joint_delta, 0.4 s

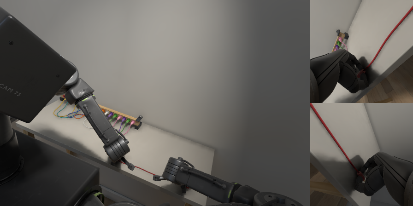R joints 92 62 -120 124 29 -73 71, 476 -300 0, 1 -39 -92, 100 3 0, 3, tips 14 27 91, 15 48 92, 6 36 62, -8 34 55, -18 32 50. L joints 105 -1 -130 106 63 -77 112, 464 10 0, -1 32 -95, -100 -5 -1, 3, tips 14 -27 91, 16 -48 92, 5 -37 62, -8 -34 55, -18 -33 50. Torso joints 639. Base. Camera -72 -262 647, 84 23 -50, 35 -92 16

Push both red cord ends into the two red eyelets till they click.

R499500500499502501499498t501505497i501494497m500500497r500500497l500500498 L499500499499500501499498t501495497i501506497m500500497r500500497l500500498 B500500500
